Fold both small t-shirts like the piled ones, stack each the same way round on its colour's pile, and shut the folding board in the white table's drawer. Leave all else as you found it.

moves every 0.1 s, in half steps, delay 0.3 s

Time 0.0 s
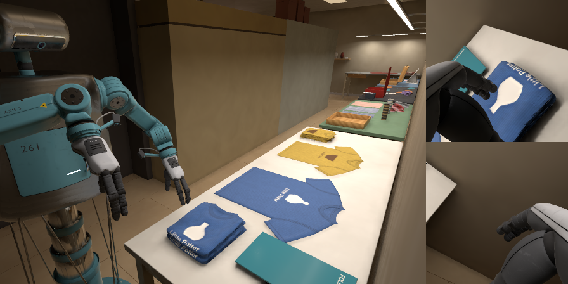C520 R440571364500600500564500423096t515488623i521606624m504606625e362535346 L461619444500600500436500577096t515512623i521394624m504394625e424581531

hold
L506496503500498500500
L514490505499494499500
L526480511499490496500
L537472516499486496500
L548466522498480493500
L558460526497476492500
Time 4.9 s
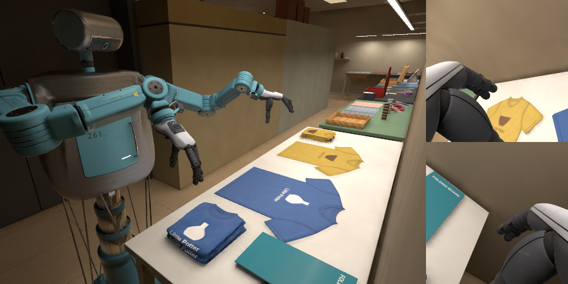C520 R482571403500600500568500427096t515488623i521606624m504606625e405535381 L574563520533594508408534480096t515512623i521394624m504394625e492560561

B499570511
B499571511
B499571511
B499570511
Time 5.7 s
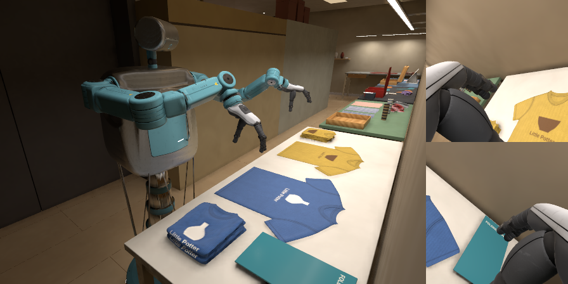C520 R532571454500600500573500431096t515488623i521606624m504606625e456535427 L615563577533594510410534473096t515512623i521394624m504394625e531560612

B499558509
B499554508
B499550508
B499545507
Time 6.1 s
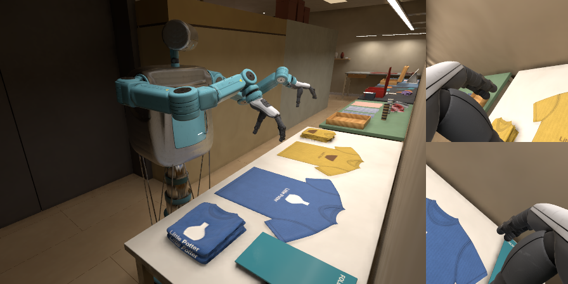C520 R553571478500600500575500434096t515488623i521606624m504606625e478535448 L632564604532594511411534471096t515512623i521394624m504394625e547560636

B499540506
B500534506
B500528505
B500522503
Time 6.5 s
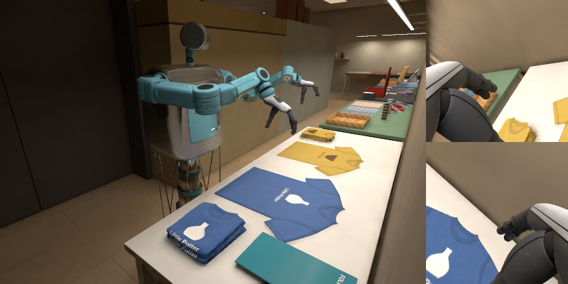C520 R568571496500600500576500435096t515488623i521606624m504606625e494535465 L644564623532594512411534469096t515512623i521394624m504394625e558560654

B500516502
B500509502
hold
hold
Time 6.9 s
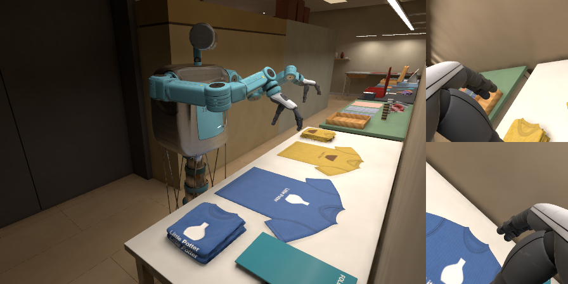C520 R575571505500600500577500436096t515488623i521606624m504606625e501535473 L650564633532594512412534468096t515512623i521394624m504394625e564560663

hold
hold
hold
hold
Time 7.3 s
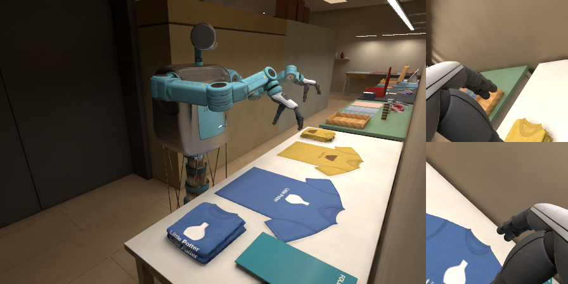C520 R575571506500600500577500436096t515488623i521606624m504606625e502535473 L650563634532594512412534468096t515512623i521394624m504394625e564560663

hold
R500500494t500503501i500497501m500497500 L497502486500504500500t500497501i500503501m500503500
R501502487t500508501i500492501m500491500 L492504470500506503500t500492501i500508501m500509500
R501502479t500512501i500489501m500488500 L488504452500510503500t500488501i500511501m500512500
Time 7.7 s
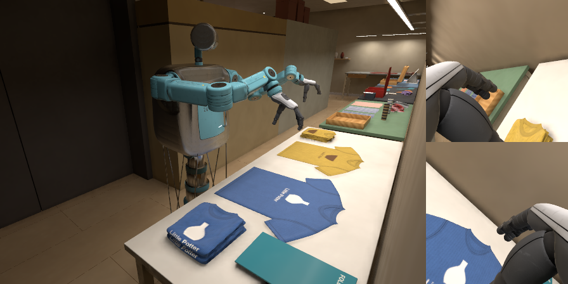C520 R576571506500600500577500436096t515488623i521606624m504606625e502535474 L650563634532594512412534468096t515512623i521394624m504394625e564560663

R499502472499500499500t500512500i500488500m500488500 L485504438500514503500t500488500i500512500m500512500
R498502468t500511500i500489500m500488500 L482506421501518504500t500489500i500511500m500512500
R499504463499500499500t500512500i500489500m500488500 L479508410500520506500t500488500i500511500m500512500
R501504459t500514500i500489500m500488500 L477508406500520506500t500486500i500512500m500512500
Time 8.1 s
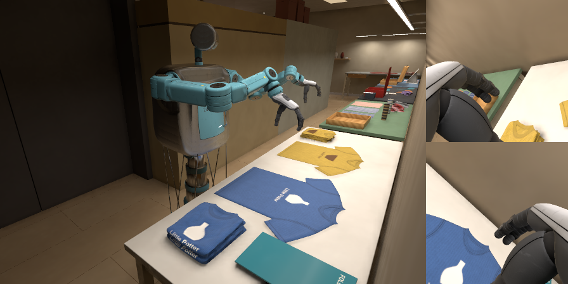C520 R576572502500600500577499436080t515500624i521594626m504595625e500535471 L648564625531594510409533474079t515500624i521406626m504406625e566559662

R499502458499500499500t500512500i500489500m500488500 L477508406500522506500t500488500i500511500m500512500
R501502459t500502500i500499500m500499500 L478508404500522506500t500498500i500501500m500501500
R501502459500500497500t501512499i500492499m500496499 L478508404500522506500t501488498i500508499m500504499
R501504459t500502500i500496500m500496500 L477508403500522506500t500498500i500504500m500504500
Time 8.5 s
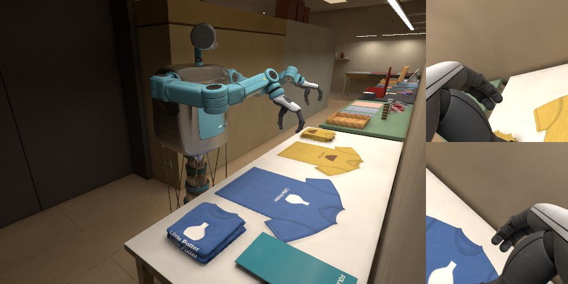C520 R576572493501600499577498437051t515514624i521580626m504580625e497536467 L643566605529596507405529488050t515486624i521421626m504420625e572554658

R499502460499500499500t500503500m500495500 L477510403500522506500t500497500m500505500
R499502460t500507499i500494500m500496500 L476510404500522506500t500492499i500506499m500504499
R499504460499500499500t499500500i500499500m500499500 L477508406500522506500t499500500i501500500m500501500
R499504458499500499500i500501500 L477508406500520506500i500499500
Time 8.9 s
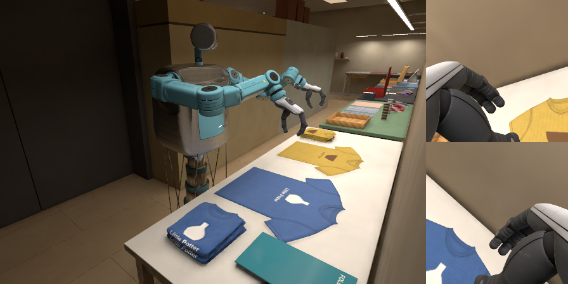C520 R576573485502600498577497437040t516520624i521575625m504575625e493537463 L638568584526597503403525504040t516480624i521426625m504425625e579560645

R501504459499500499500e486494486 L478508404500520506500m500499501
R499504460499500499500t500498500 L478510404500522506500
R499502460 L478510404500522506500t500501500
R501502459499500499500 L477508406500522506500
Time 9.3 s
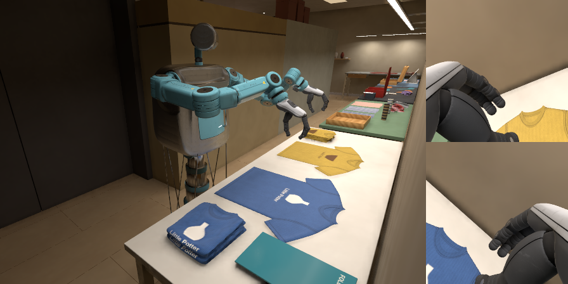C520 R576574476503600497577496437038t515520624i521574625m504574625e489537460 L633570563522598500404521519038t515480624i521426625m504426625e583564630

R499504458 L477508406500522506500
R499504460499500496500 L477508406500520506500e503496433
R499502460 L478508404500520506500e502492432
R499502460499500499500 L478508404500522506500
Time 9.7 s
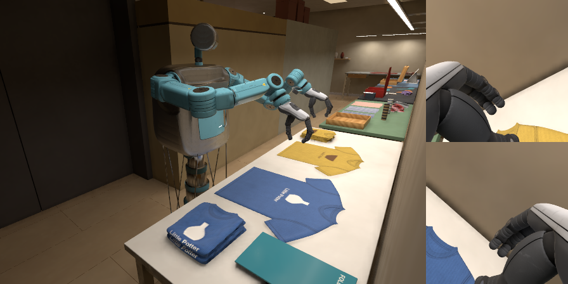C520 R576574467504600496577495437040t515520624i521574625m504574625e486537458 L628572543517598498408517535039t515480624i521426625m504425625e585566614

R501504459 L477510406500522506500
R501504459499500499500 L477508406500522506500
R499504460 L477508406499520504500
R498502465 L480508417499518504500
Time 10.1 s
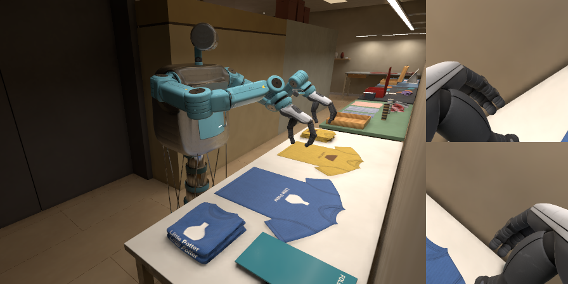C520 R575575458505600496577493437040t515520624i521574625m504574625e483538456 L623574522512599496414512549039t515480624i521426625m504425625e584564599

R501502470499500499500 L483506431499516504500
R501502479 L488504446500512503500
R500500486 L492504462499508501500
R500500492 L495502482
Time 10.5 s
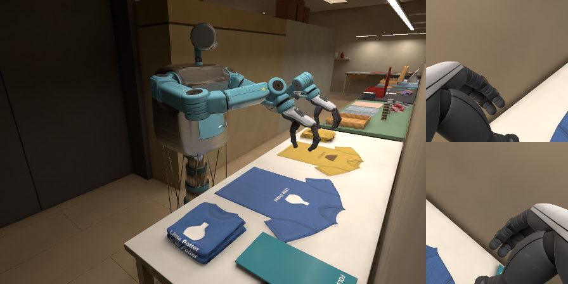C520 R575576451506600495577492437040t515520624i521574625m504574625e482538455 L618575504508600495421509560039t515480624i521426625m504425625e582562585

L499500496
L500500500500500500500
L500500500
hold
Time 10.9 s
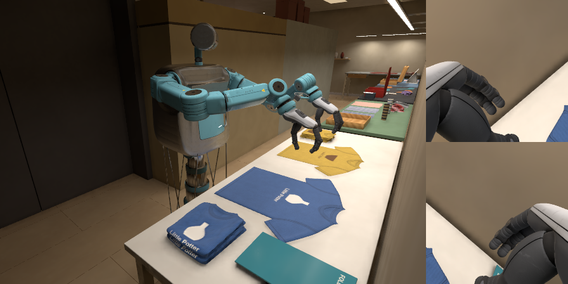C520 R575576448506600495577492437040t515520624i521574625m504574625e481538455 L617576499507600494423509563039t515480624i521426625m504425625e581561582

R500506500e500514500 L500506500e500508500
R500518500e503538500 L500518500e499524496
R501532501e506558500 L501532499e498542493
R503542500e507568498 L501542499e500554492
R501552499e507576498 L500552500e498562493
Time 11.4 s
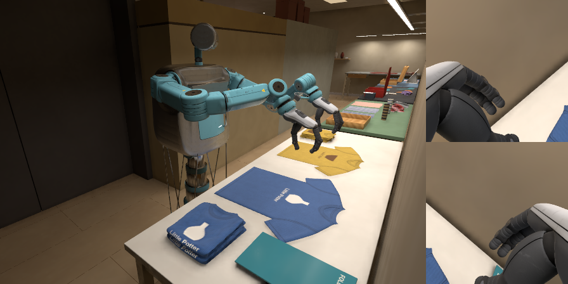C520 R575577448506600494577492437040t515520624i521574625m504574625e481542455 L617577499507600494423509563039t515480624i521426625m504425625e580563581

R500556500e504576499 L501556501e497562494
R500550500e504566499 L501548501e500556494
R500542500e506560497 L500542500e503550494
R501538499e507556496 L500540500501500501500e504548493
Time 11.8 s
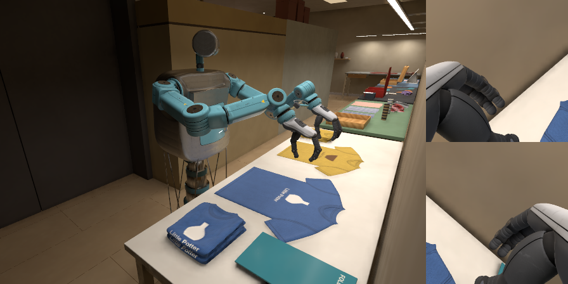C520 R576587448506600495577492437040t515520624i521574625m504574625e483558454 L617587499507600495423509563039t515480624i521426625m504425625e580576580

R500540500e507556496 L501540499e504550493
R500542500e507558496 L501542499e504552493
R500544500e507558496 L499544499e503554494
R500540500e507556496 L499540499e506552494
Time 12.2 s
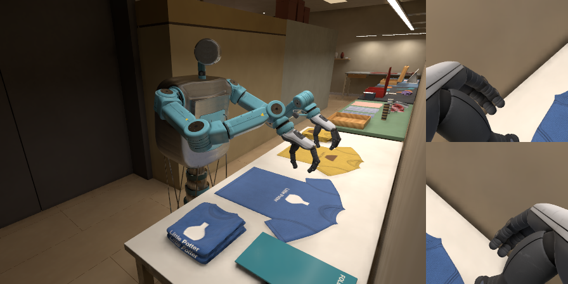C520 R576596448506600495577492437040t515520624i521574625m504574625e484570454 L617596499506600495423508563039t515480624i521426625m504425625e581587579

R500542500e507558496 L500542500e506552494
R500542500e508560497 L501542501e506554494
R500542500e508560497 L500542500e504554493
R500540500e508558497 L500540500e504552493
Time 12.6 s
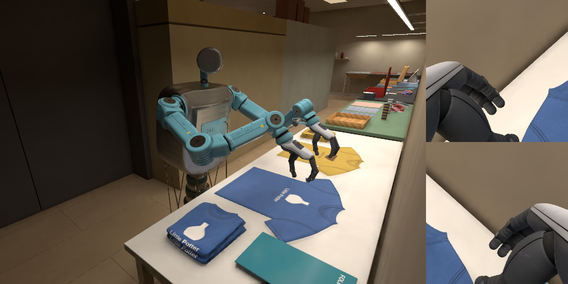C520 R576605448506600495577492437040t515520624i521574625m504574625e485583452 L617605498506600495423508563039t515480624i521426625m504425625e582598577

R500538500e508556497 L500538500e504550493
R500536500e510558498 L500536500e504550493
R499534501e511560500 L500532500e504550490
R499526501e514556500 L499526501e505548486
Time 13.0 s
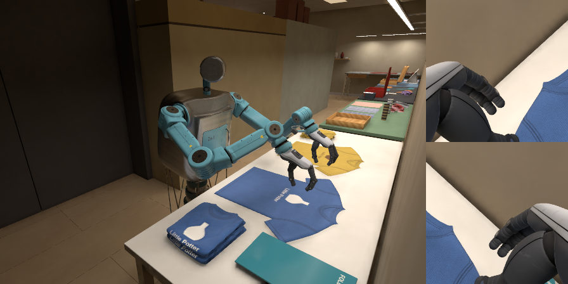C520 R576614448506600495577492437040t515520624i521574625m504574625e487596452 L617614498506600495423508563039t515480624i521426625m504425625e583610576

R500514500e514542503 L499514501499500499500e504536487
R500502500e509522506 Le500516492
hold
L499500501
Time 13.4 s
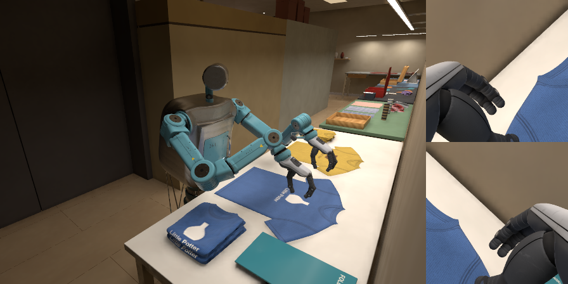C520 R576621448506600495577492437040t515520624i521574625m504574625e489607452 L617621499506600495423508563039t515480624i521426625m504425625e583619573

L500504500
R500504500
R500504500 L501504499
R504510496 L504508496501500501500
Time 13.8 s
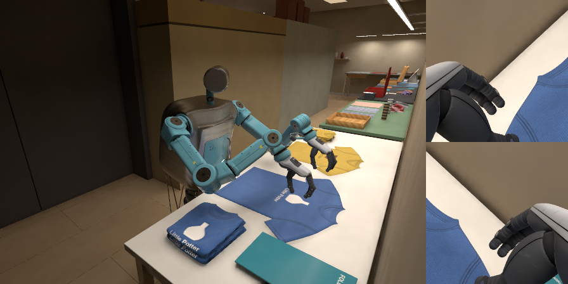C520 R575620448507600494577491437040t515520624i521574625m504574625e490608452 L617620499507600494423509563039t515480624i521426625m504425625e583619573

R510518490501500501500 L510516490e509492503
R517524486503500503500 L517524483503500503500e514486505
R522530480503500503500 L524530481503500503500
R526538475503500503500 L526538475501500504500
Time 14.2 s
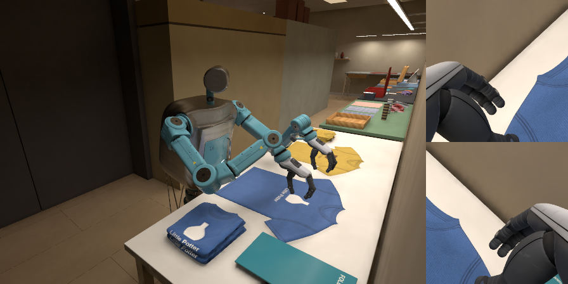C520 R576622448506600495577492437040t515520624i521574625m504574625e490608453 L617622498506600495423508563039t515480624i521426625m504425625e584619573

R529544473504500504500 L528542471503500506500
R529544473504500504500 L528544471504500504500e507480487
R528544474501500504500 L528546474504500504500e510478490
R525548477501500504500 L526548478503500503500
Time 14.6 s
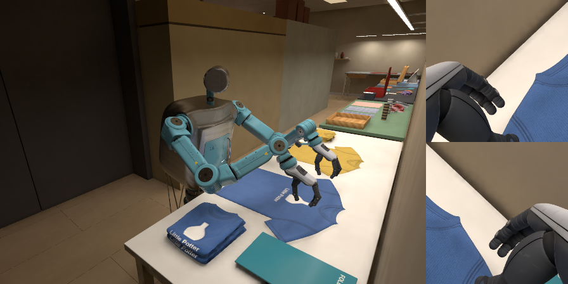C520 R581629443504600497577496437040t515520624i521574625m504574625e493609455 L622629493503600497423504563039t515480624i521426625m504425625e584617571

R521548481 L519548483501500501500
R513546490 L511546488
R504542496 L504542496
R500534500 L501534499500500500500
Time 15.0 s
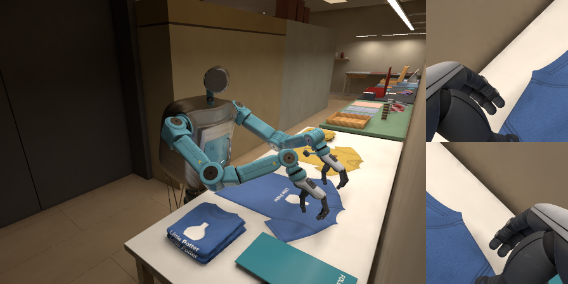C520 R586639438500600500577500437040t515520624i521574625m504574625e497608458 L628639488500600500423500563039t515480624i521426625m504425625e585614568

R500524500 L500524500
R500514500 L500516500
R500510500 L500510500
hold
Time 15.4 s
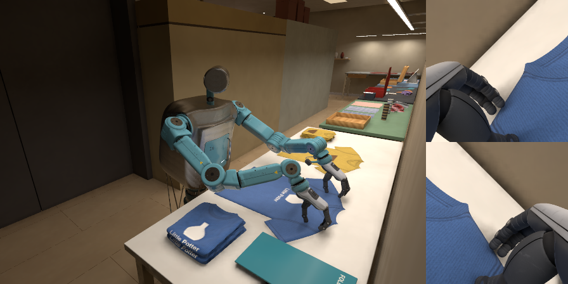C520 R587647437500600500577500437040t515520624i521574625m504574625e496611459 L629647487500600501423500563039t515480624i521426625m504425625e583616568

hold
Rt501504500i500496500m500496500 Lt501497500i500503500m500504500
Ri500495500m500495500 Lt500496500i500505500m500505500
Rt500505500i500495500 Lm500505500
Ri500494500m500495500 Lt500496500i500505500m500505500
